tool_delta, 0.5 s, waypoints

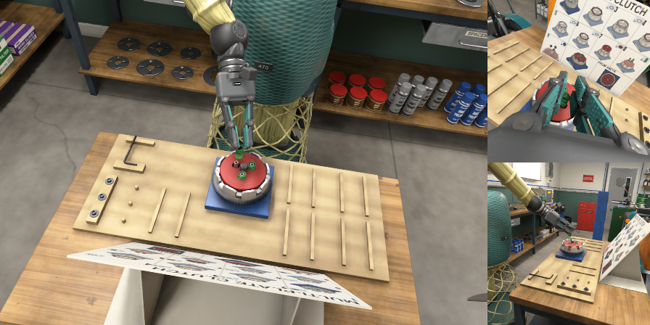R 39 585 532, 15 54 -83, -98 -1 -18, 16. Camera 752, 6 78 63, 100 -8 0

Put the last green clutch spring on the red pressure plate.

R499507507506500496495
